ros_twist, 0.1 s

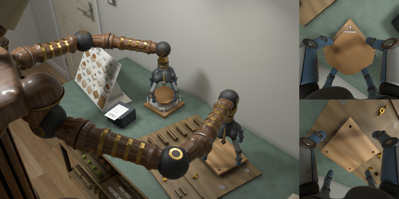R 734 -511 82, 0 0 -100, 18 98 0, 186, tips 0 -103 179, 103 0 179, 0 103 179, -103 0 179. L 821 -13 87, 0 0 -100, -100 -8 0, 137, tips 0 80 179, 78 1 179, -1 -77 179, -78 1 179. Base. Camera -179 -1156 1193, 49 63 -60, 76 -64 -5

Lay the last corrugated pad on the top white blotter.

right_twist: {linear: {x: -0.006, y: 0.009, z: -0.051}, angular: {x: 0.00, y: 0.00, z: 0.00}}
right_gripper: {position: 0.186}
right_thumb: {thumb_x: 0.000, thumb_y: 0.000, thumb_z: 0.000}
right_index: {index_x: 0.000, index_y: 0.000, index_z: 0.000}
right_middle: {middle_x: 0.000, middle_y: 0.000, middle_z: 0.000}
right_ring: {ring_x: 0.000, ring_y: 0.000, ring_z: 0.000}
left_twist: {linear: {x: -0.002, y: 0.003, z: -0.064}, angular: {x: 0.00, y: 0.00, z: 0.00}}
left_gripper: {position: 0.123}
left_thumb: {thumb_x: 0.000, thumb_y: 0.000, thumb_z: 0.000}
left_index: {index_x: 0.000, index_y: 0.000, index_z: 0.000}
left_middle: {middle_x: 0.000, middle_y: 0.000, middle_z: 0.000}
left_ring: {ring_x: 0.000, ring_y: 0.000, ring_z: 0.000}
cmd_vel: {linear: {x: 0.000, y: 0.000}, angular: {z: 0.00}}
